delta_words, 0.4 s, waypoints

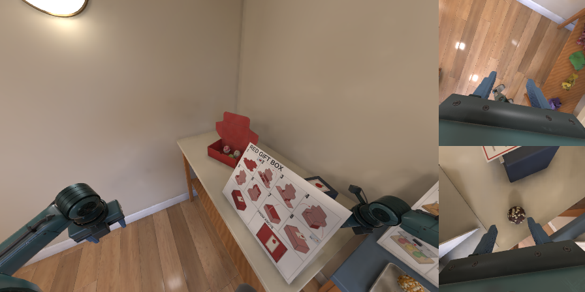R 440 538 318, -3 92 38, 100 0 7, 64. L -354 483 258, -16 97 19, 77 0 64, 64. Base. Camera 1394, 0 52 85, 100 0 0

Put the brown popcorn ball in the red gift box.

R right 14 down 42 away 18 L right 0 B500500500
